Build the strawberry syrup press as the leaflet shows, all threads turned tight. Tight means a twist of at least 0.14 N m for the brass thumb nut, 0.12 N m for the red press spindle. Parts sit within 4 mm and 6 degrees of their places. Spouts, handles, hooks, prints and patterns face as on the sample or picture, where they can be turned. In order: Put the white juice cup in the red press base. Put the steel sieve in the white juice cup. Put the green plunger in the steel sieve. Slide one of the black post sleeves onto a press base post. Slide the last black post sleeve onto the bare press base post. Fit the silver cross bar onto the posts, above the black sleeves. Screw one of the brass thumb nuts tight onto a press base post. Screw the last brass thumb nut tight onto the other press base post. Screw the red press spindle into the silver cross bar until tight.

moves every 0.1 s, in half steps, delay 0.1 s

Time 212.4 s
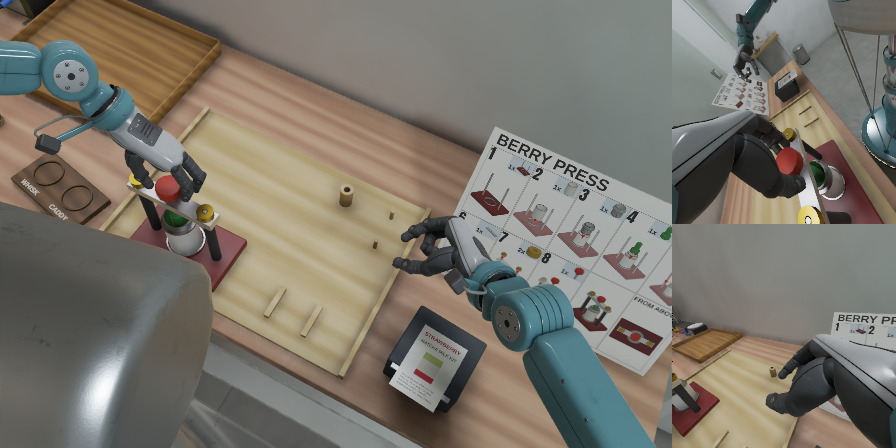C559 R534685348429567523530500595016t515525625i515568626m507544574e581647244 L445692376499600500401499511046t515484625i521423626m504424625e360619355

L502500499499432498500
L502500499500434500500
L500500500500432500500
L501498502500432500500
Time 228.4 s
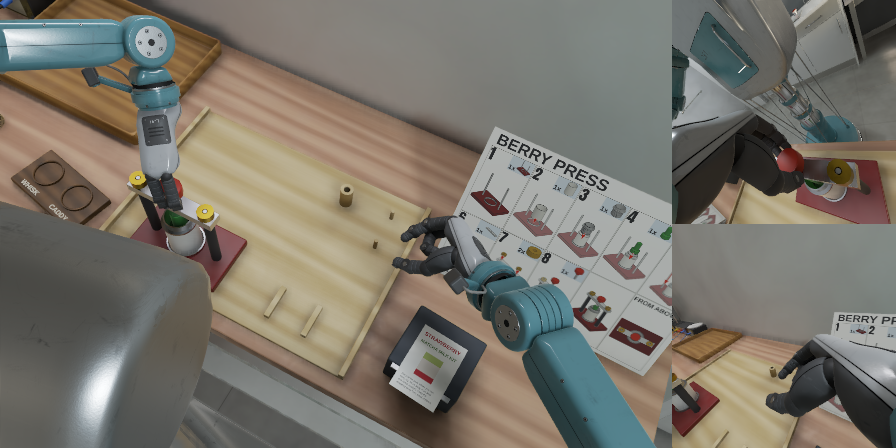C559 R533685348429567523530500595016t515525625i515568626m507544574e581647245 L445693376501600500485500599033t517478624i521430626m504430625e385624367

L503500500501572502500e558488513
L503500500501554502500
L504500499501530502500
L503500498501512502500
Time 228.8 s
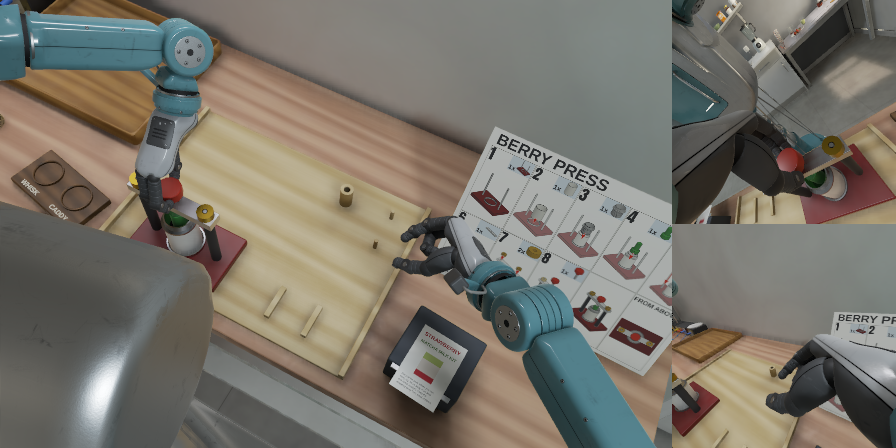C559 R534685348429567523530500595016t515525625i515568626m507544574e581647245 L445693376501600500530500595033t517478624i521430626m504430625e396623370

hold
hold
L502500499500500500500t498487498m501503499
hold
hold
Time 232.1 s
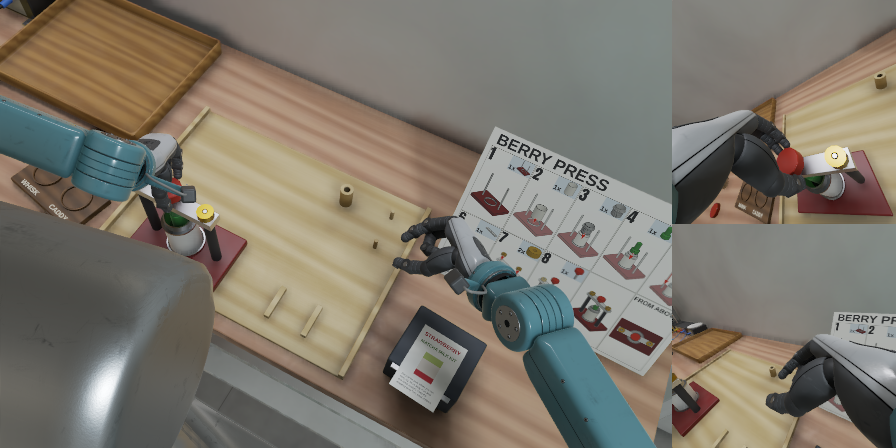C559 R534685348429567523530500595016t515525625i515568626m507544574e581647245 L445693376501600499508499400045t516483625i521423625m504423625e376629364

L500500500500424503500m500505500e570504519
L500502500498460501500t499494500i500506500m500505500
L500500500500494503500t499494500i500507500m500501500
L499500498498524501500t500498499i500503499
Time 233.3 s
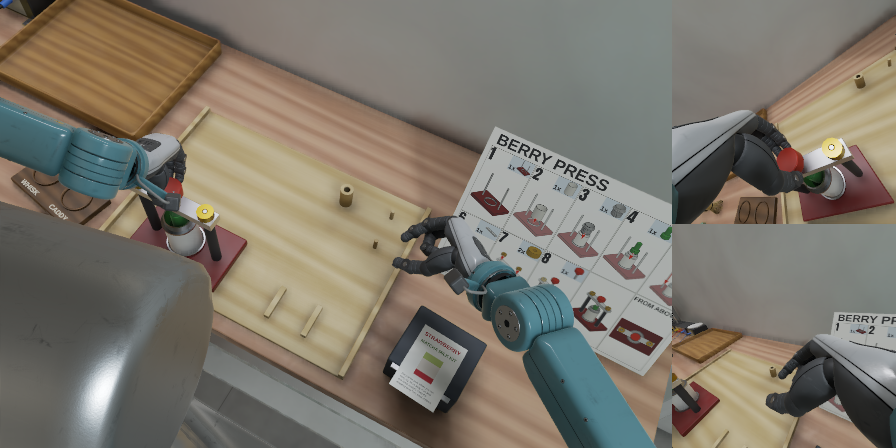C559 R534685348429567523530500595016t515525625i515568626m507544574e581647244 L445693376500600500474500404033t515477624i521429625m504429625e369624360

L500500500500586500500
L499500498499582498500
L499500498499578498500
L502500499500574500500
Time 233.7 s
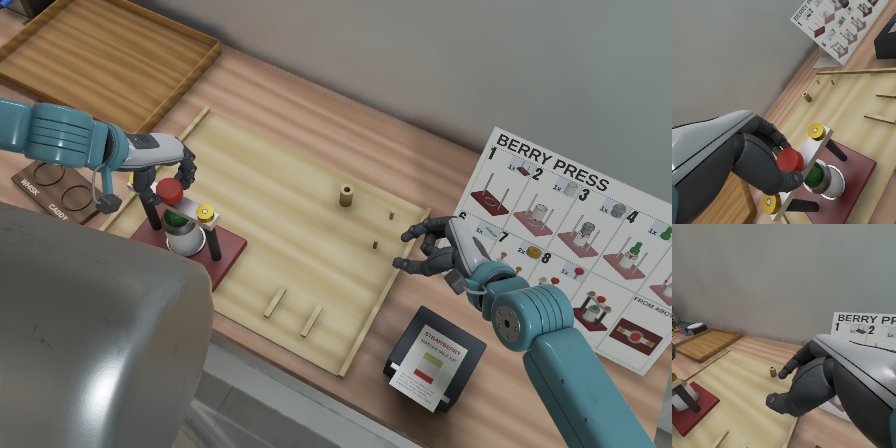C559 R534685348429567523530500595016t515525625i515568626m507544574e581647244 L445693376499600499419499442033t515477624i521429625m504429625e357621352

L502500499500570500500
L500500500500568500500e515486513
L500500500500568500500
L500500500500568500500
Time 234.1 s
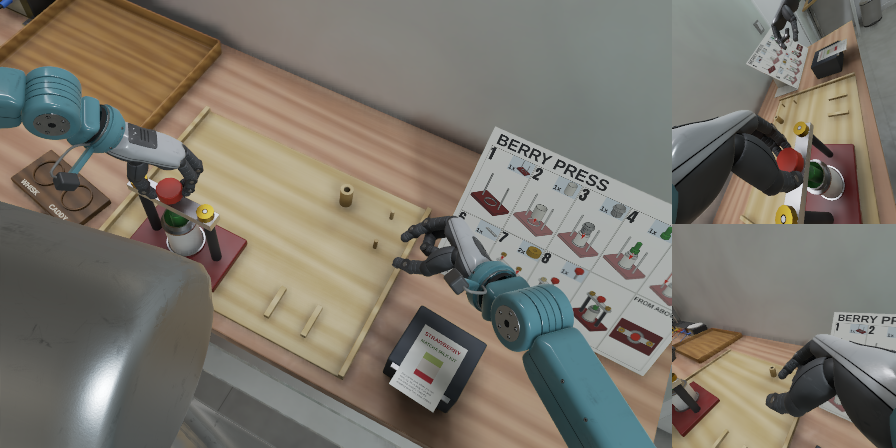C559 R534685348429567523530500595016t515525625i515568626m507544574e581647244 L445693376499600500402499482033t515477624i521429625m504429625e358619353

L502500499499572498500t499488497
L502500499499580498500
L502500499500586500500
L502500499500588500500
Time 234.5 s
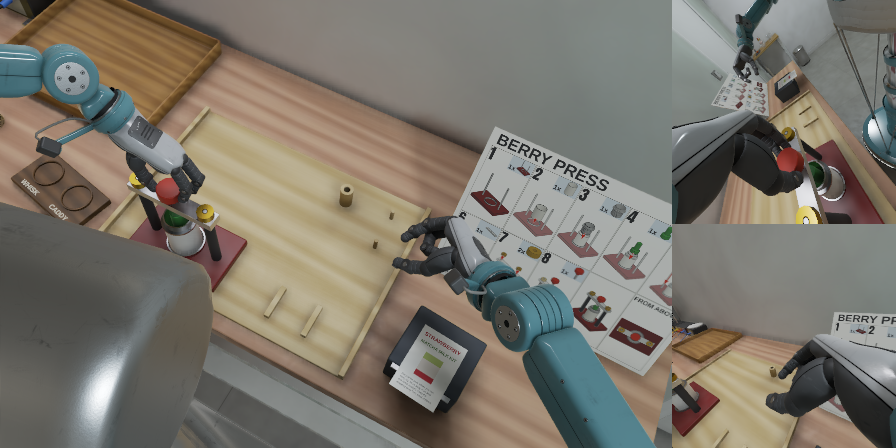C559 R533685348429567523530500595016t515525625i515568626m507544574e581647244 L445693376500600500406500533033t515477624i521429625m504429625e364620357

L502500499500586500500
L502500499500586500500e573504534
L502500499500588500500
L503500498501588502500
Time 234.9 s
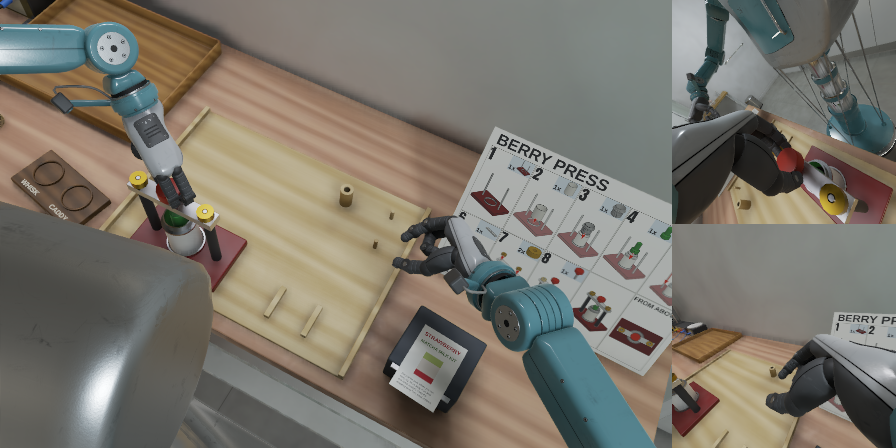C559 R533685348429567523530500595016t515525625i515568626m507544574e581647245 L445694376501600500442500582033t515477624i521429625m504429625e376622364

L503500498501586502500
L503500498500586503500e572498517
L502498499500578503500
L503498498501566502500
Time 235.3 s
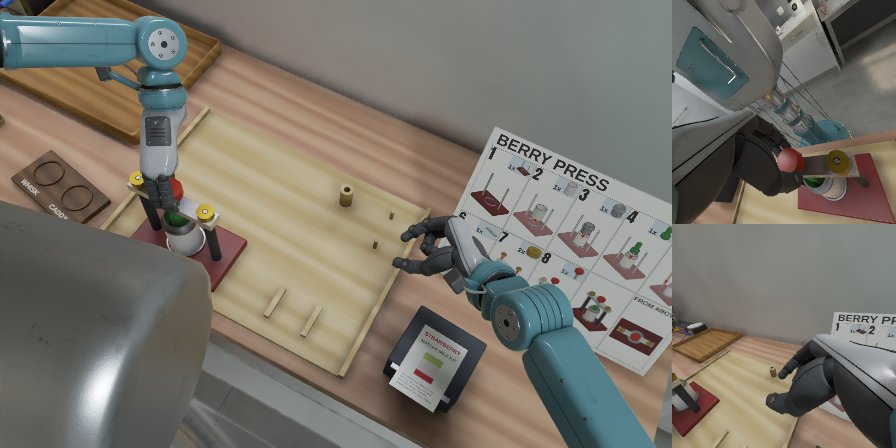C559 R533685348429567523530500595016t515525625i515568626m507544574e581647245 L445694376501600500500500600033t515478624i521429625m504430625e391623369

L503500498501544502500
hold
hold
L502500499500500500500
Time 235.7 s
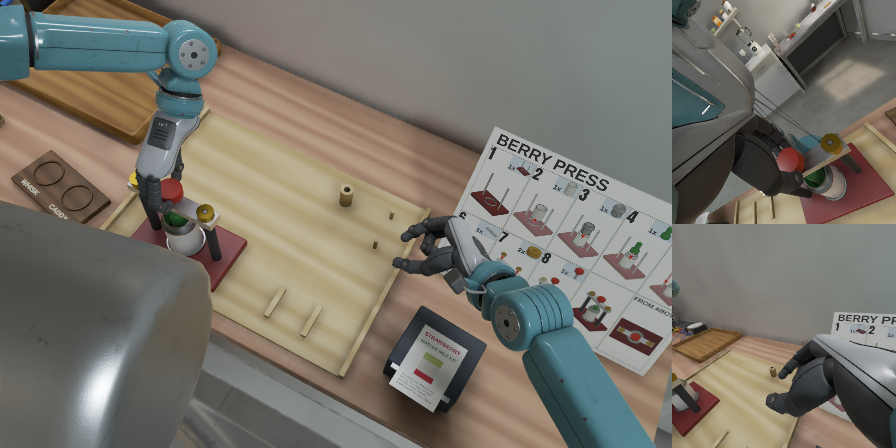C559 R533685348429567523530500595016t515525625i515568626m507544574e581647245 L445694376500600500532500595033t516478624i521429625m504429625e398622370

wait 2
L502500499
hold
L502500499501502502500t499493499i500504499m500502500
L502498499501508502500t500499500i500501500m500501500
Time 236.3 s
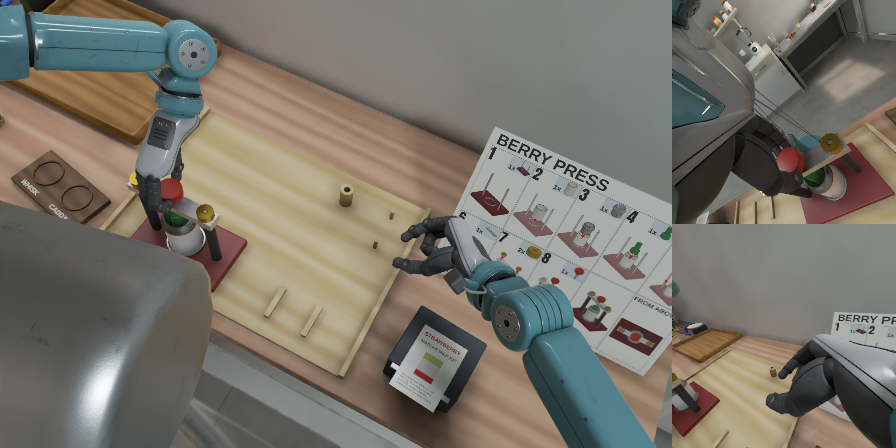C559 R534685348429567523530500595016t515525625i515568626m507544574e581647244 L445694376501600500532500595033t516477624i521429625m504429625e397623370

L502498496500498500500t500501500i500499500m500499500
L502500496500470500500t500502500i500499500m500498500
L500500497500438503500t499502500i500498500m500497500
L499500498500414503500t499502500i500497500m500497500e440500488
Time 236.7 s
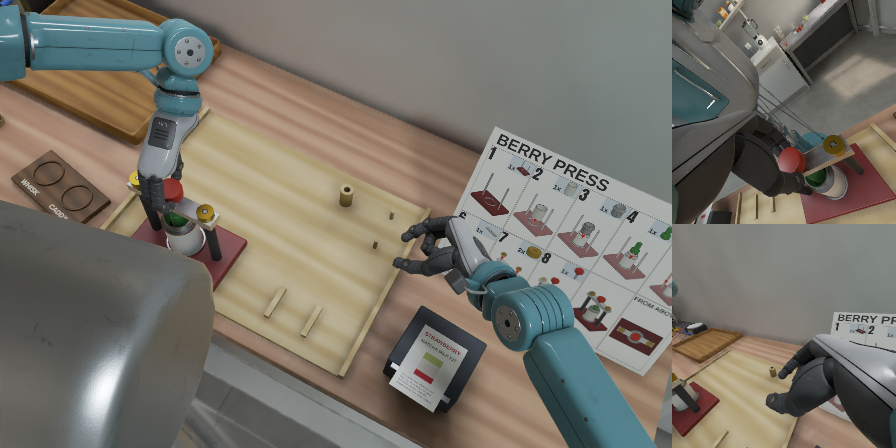C559 R534685348429567523530500595016t515525625i515568626m507544574e581647244 L445693376501600500519500598038t516480624i521427626m504428625e396623370

L497500500500400500500t500503500i500496500m500497500
L497500500500394500500
L499500498500392500500m500498500e411492468
L499500498500392500500t500501500
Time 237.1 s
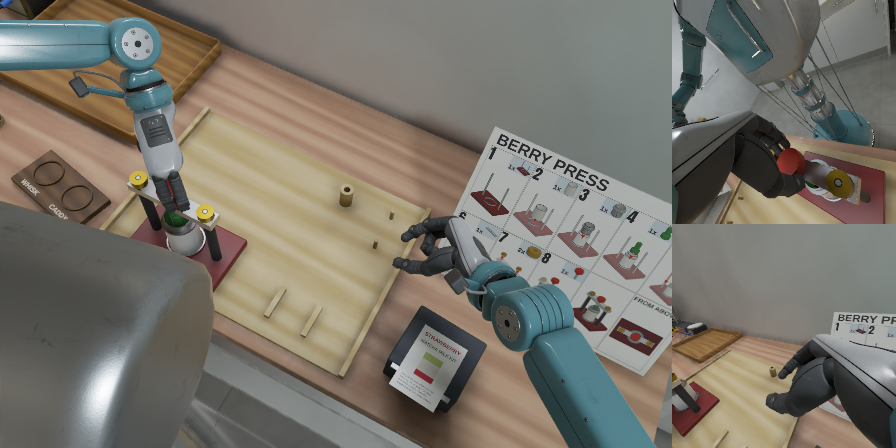C559 R534685348429567523530500595016t515525625i515568626m507544574e581647244 L445694376499600500450500586044t516483624i521423626m504425625e381623366

L500500500500394500500
L499500498500396500500
L499500498502404499500e442484462
L502498499500416497500
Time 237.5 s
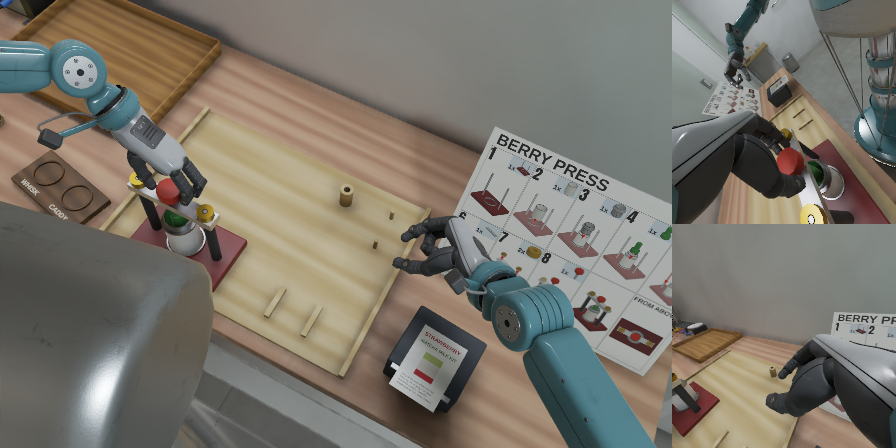C559 R534685348429567523530500595016t515525625i515568626m507544574e581647244 L445694376499600500404499527045t516483624i521423626m504424625e364621358

L502498499499426498500
L502500499499430498500
L502500499500432500500
L502500499500434500500
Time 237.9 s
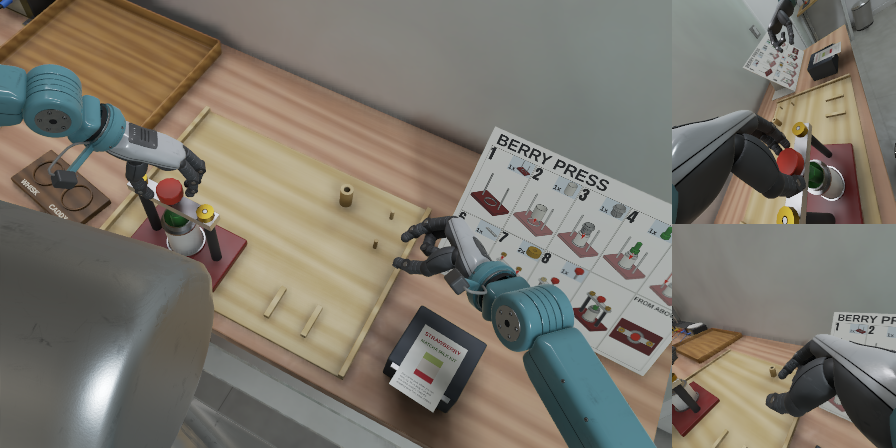C559 R534685348429567523530500595016t515525625i515568626m507544574e581647244 L445694375499600499405499469045t516483624i521423626m504424625e357619352

L500500503500432500500
L501500504500422500500
L502500503502410499500
L502498503502402499500
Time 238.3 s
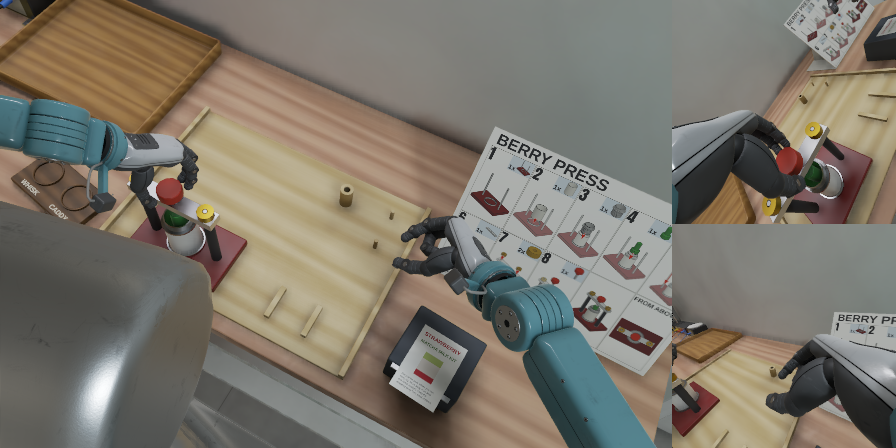C559 R534685348429567523530500595016t515525625i515568626m507544574e581647244 L445694376499600499429499429045t516483624i521423626m504424625e358622353

L502498503502396499500
L501500502501394502500e592524552
L501500502501394502500
L500500503501404502500
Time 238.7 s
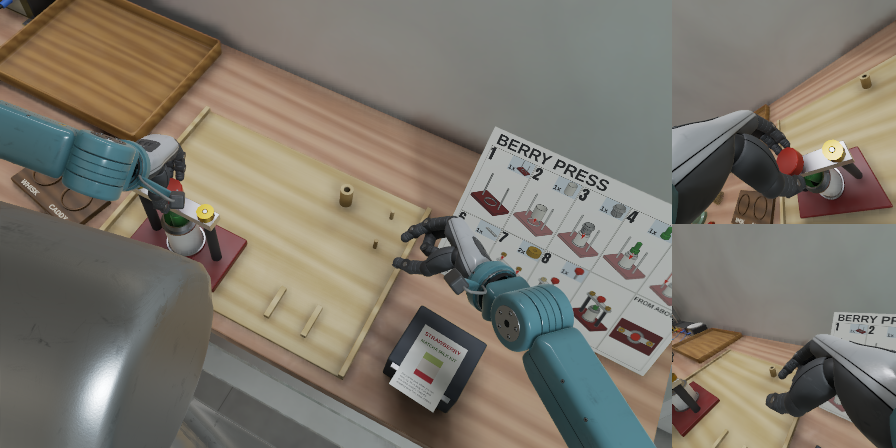C559 R534685348429567523530500595016t515525625i515568626m507544574e581647245 L446693376501600500506500400045t516483624i521423626m504424625e376628363

L500500500500422503500
L499500498498450501500e545510513
hold
hold
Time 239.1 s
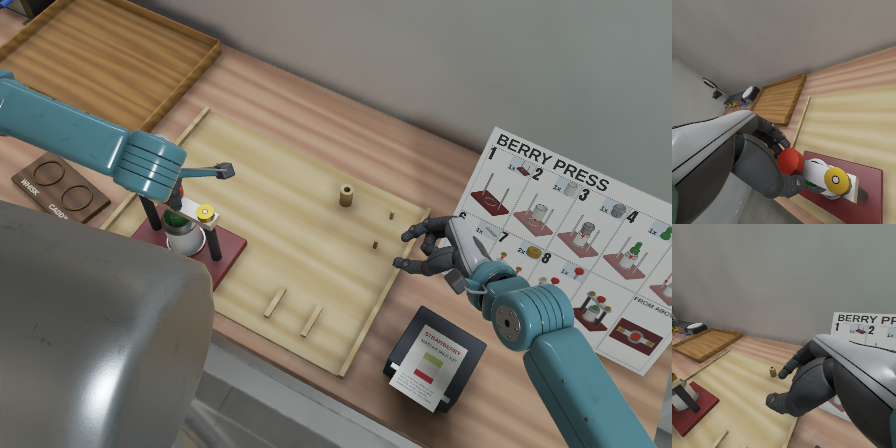C559 R534685348429567523530500595016t515525625i515568626m507544574e581647244 L445693376500600500543500410045t516483624i521423626m504424625e386631366

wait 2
Lt499496500i500504500m500504500
Lt499495500i500505500m500505500
Lt500495500i500506500
Lt500496500i500506500m500505500
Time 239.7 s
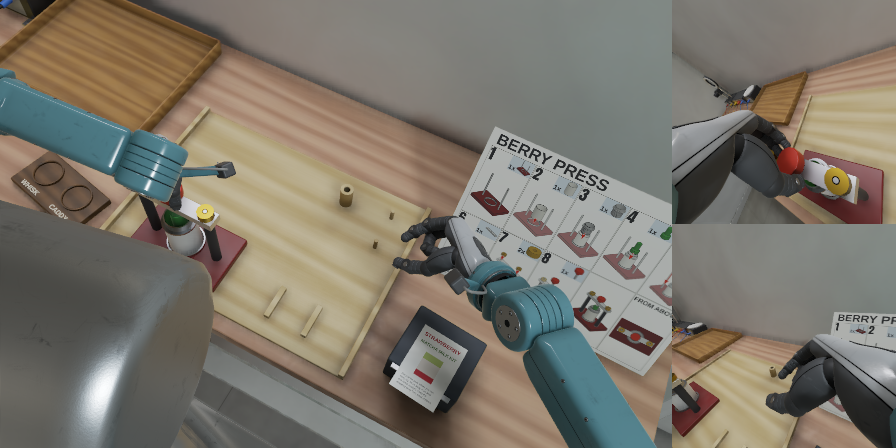C559 R534685348429567523530500595016t515525625i515568626m507544574e581647244 L445693376500600500543500410039t515481624i521426626m504427625e386631366

Lt500496500i500501500m501500500
Lt500498500i500503500m500501500
Lt501494499i499505499m500501499
Lt501490498i499509498m500504499
L500502500500506500500t501489498
L500500500500524500500t501488498i500510498m500505499
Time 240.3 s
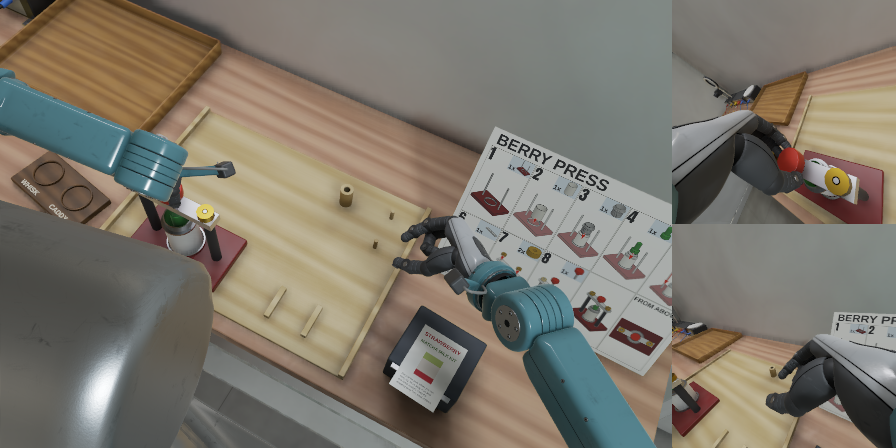C559 R534685348429567523530500595016t515525625i515568626m507544574e581647245 L445693376500600500542500409034t515477624i521429626m504429625e386631366

L500500500500546500500
L500502500500566500500
L502500499500576500500
L502500499500570500500e436480474
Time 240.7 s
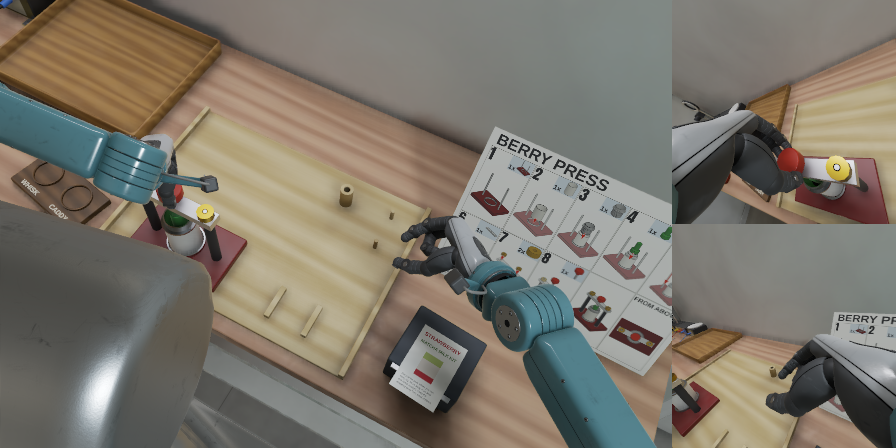C559 R534685348429567523530500595016t515525625i515568626m507544574e581647245 L445693376500600500514500401033t515477625i521429626m504429625e379629364

L502500499500552500500
L500500500502528499500
hold
hold
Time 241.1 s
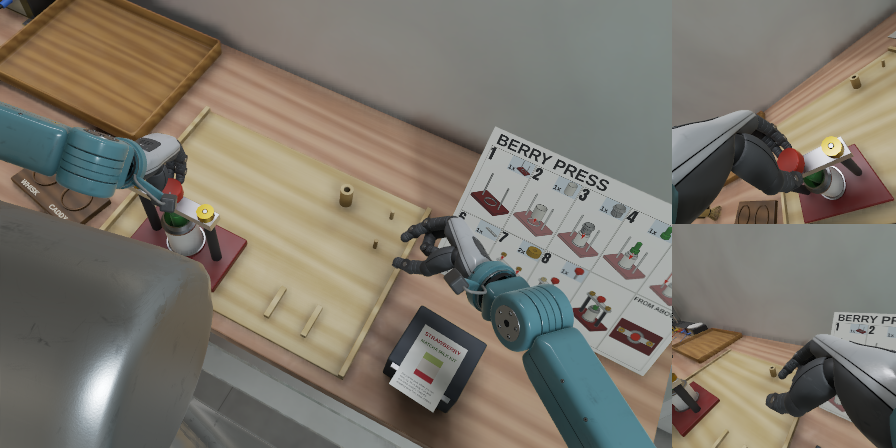C559 R534685348429567523530500595016t515525625i515568626m507544574e581647244 L445693376500600500476500403033t515477625i521429626m504429625e369626360

L502500499500518500500
L502500499498540501500
L500502500498562501500
L500502500499576498500
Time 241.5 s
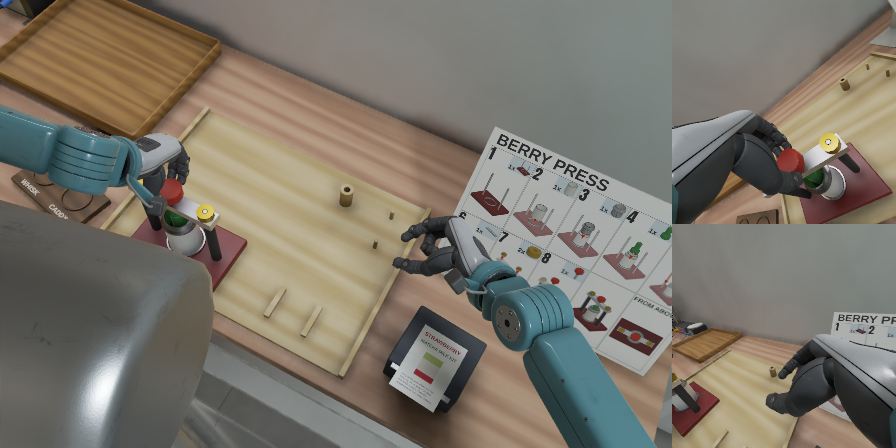C559 R534685348429567523530500595016t515525625i515568626m507544574e581647245 L445693376499600500462500407033t515477625i521429626m504429625e365625358

L499502498499582498500e459476471
L499502498500580500500
L502502499500568500500
L502500499500554497500
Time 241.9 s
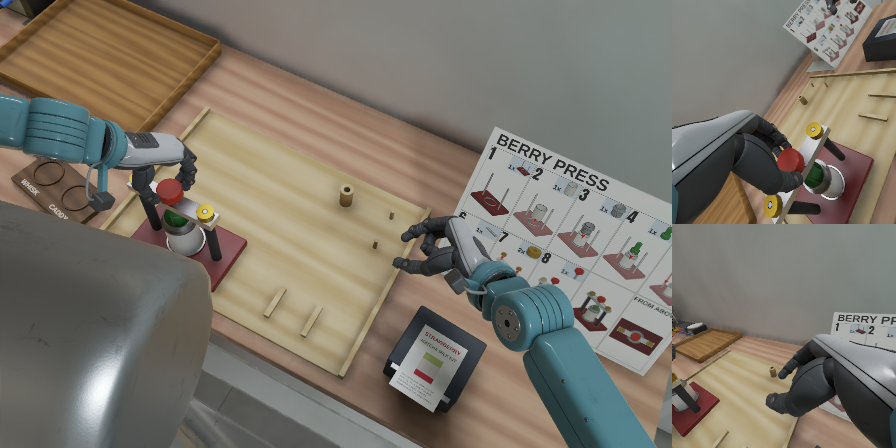C559 R534685348429567523530500595016t515525625i515568626m507544574e581647244 L445693376499600500419499442033t515477625i521429626m504429625e357621352

L500500500500532497500
hold
hold
hold
